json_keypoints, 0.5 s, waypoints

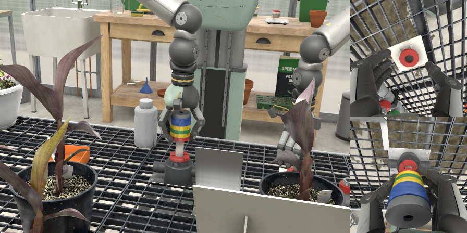R 548 -6 882, -1 0 -100, 14 -99 0, 47, tips 0 -32 145, 23 25 146, 0 32 147, -23 20 146. L 457 311 818, 0 0 -100, -91 43 0, 71, tips 0 45 145, 23 -44 147, 0 -44 147, -23 -44 147. Base. Camera 1621 217 1337, -92 -20 -34, -23 97 4
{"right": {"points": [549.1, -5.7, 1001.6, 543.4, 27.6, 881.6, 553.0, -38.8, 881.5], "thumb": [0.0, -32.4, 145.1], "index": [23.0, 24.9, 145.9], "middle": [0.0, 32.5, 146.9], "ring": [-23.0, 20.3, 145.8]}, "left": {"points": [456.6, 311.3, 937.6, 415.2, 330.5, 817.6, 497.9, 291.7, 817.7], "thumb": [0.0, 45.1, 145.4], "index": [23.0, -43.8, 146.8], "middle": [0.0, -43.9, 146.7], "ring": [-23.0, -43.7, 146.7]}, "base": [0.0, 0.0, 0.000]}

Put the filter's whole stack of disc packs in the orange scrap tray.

{"right": {"points": [549.3, -5.5, 960.8, 544.9, 20.6, 840.8, 552.4, -31.4, 840.7], "thumb": [0.0, -16.1, 141.6], "index": [23.0, 16.3, 143.4], "middle": [0.0, 18.6, 144.0], "ring": [-23.0, 16.7, 144.9]}, "left": {"points": [456.6, 311.4, 937.6, 414.9, 330.8, 817.5, 498.4, 291.6, 817.6], "thumb": [0.0, 45.5, 145.4], "index": [23.0, -43.8, 146.9], "middle": [0.0, -44.5, 146.9], "ring": [-23.0, -44.3, 146.7]}, "base": [-0.2, 0.0, 0.000]}
